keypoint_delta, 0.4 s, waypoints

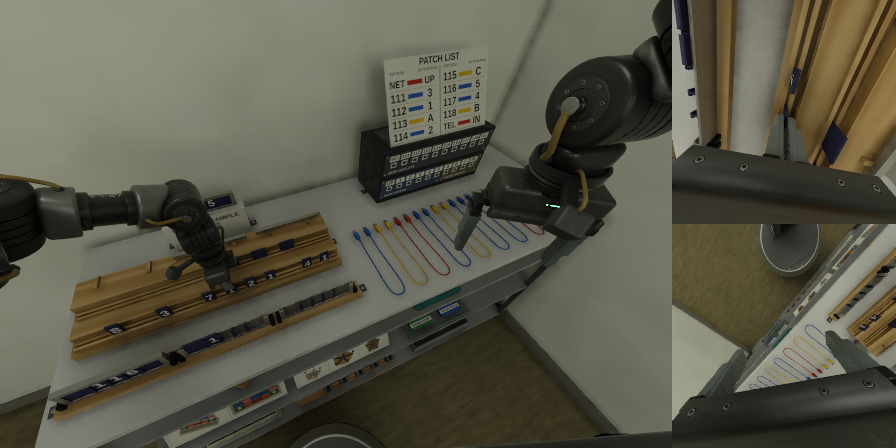R 244 304 236, 0 100 0, -97 0 24, 110. L -293 632 369, 0 100 0, -40 0 92, 4. Camera 709, 0 73 68, 100 0 0

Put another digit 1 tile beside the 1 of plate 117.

R500500500 L501458489502501495498501504
